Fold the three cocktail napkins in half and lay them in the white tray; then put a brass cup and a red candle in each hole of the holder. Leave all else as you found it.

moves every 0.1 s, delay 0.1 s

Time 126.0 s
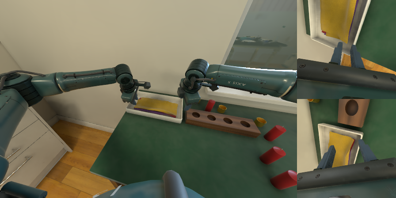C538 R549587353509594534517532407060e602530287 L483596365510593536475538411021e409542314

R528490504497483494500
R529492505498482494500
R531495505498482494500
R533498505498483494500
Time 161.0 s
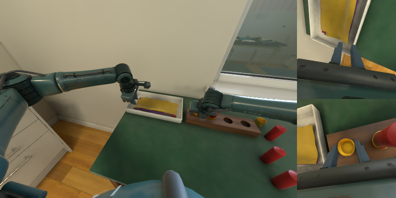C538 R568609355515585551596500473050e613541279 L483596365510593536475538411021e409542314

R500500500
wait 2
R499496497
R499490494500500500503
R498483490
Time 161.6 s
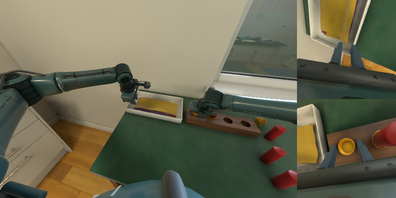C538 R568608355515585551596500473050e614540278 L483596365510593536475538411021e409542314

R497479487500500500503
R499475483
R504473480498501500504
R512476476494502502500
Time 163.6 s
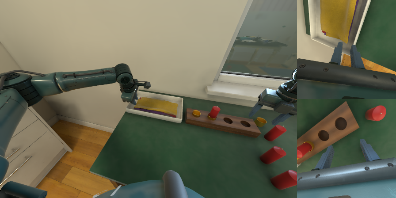C538 R624588326504600507582501442067e632533248 L483596365510593536475538411021e409542314

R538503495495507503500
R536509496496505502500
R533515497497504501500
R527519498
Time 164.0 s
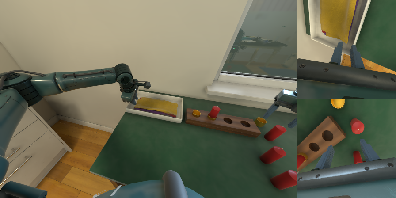C538 R642591324500600500576500435067e631535249 L483596365510593536475538411021e409542314

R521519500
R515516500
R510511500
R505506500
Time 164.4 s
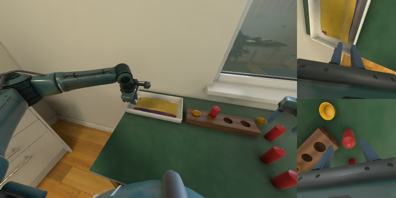C538 R648598324500600500576500434067e631537251 L483596365510593536475538411021e409542314

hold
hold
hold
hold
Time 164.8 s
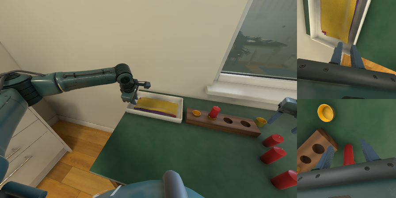C538 R649599324501600500576500435067e631537251 L483596365510593536475538411021e409542314

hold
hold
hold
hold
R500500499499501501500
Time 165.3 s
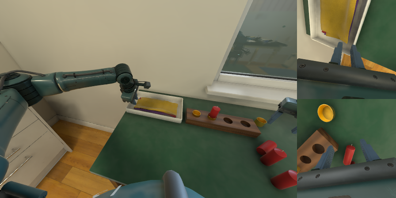C538 R649599324501600500576500434067e631537251 L483596365510593536475538411021e409542314

R499501498498502503497
R498501497497504505500
R498502496496506506500
R497502495495507507500
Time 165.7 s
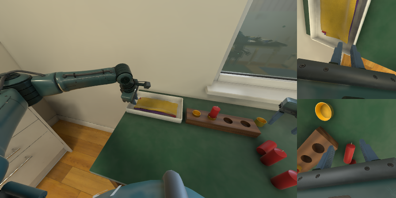C538 R648599323496600497573501431064e631538252 L483596365510593536475538411021e409542314

R497502493494508508496
R497502493494509508500
R497502493494509509500
R496502494494508509500
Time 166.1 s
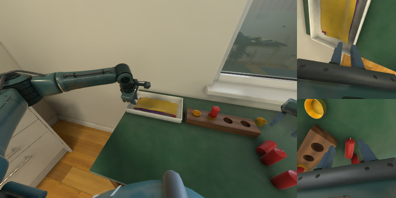C538 R647600320484598490563503423060e629539255 L483596365510593536475538411021e409542314

R496502494493508509496
R496502493493509509500
R497502493493509508500
R497502493494509508500
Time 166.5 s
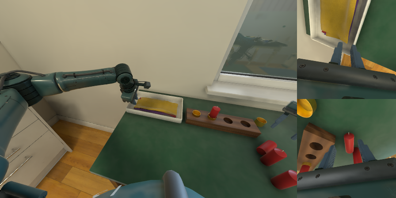C538 R646601317468593484551503414056e626541261 L483596365510593536475538411021e409542314

R497502494494509509496
R496504494494508508500
R494508494495506507500
R491513494497504504500
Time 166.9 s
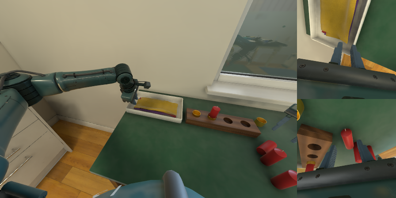C538 R644602314456587481541501409052e624545265 L483596365510593536475538411021e409542314

R491516495
R492515496
R494511498
R497505499
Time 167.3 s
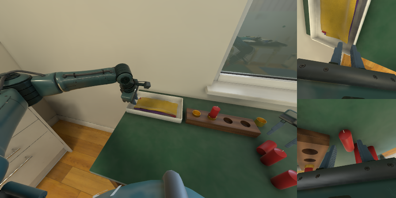C538 R640608313454587480540500408052e626547261 L483596365510593536475538411021e409542314

hold
R500500500
hold
R500501500500500500492
R499502499
R498504499500500500494
